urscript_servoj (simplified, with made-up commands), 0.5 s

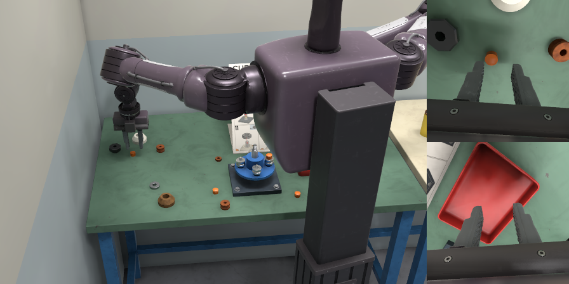R joints 104 55 -123 139 -70 -11 51, 297 -196 112, 1 0 -100, -88 -47 -1, 37. L joints 92 45 -124 66 -61 15 -81, 552 394 45, -1 -1 -100, -25 -97 1, 34. Torso joints 802. Base. Camera -929 546 1047, 79 -23 -56, -29 -96 -2
right: servoj([1.8095, 0.9667, -2.1390, 2.4190, -1.2153, -0.1909, 0.8942])
right: rq_move(169)
left: servoj([1.6092, 0.7933, -2.1619, 1.1452, -1.0608, 0.2549, -1.4151])
left: rq_move(176)
set_torso([0.802])
set_base([0.000, 0.000, 0.0000])

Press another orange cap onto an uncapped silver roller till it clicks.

left: servoj([1.5897, 0.7732, -2.1617, 1.0825, -1.0521, 0.2706, -1.4102])
set_base([0.000, 0.000, -0.0003])
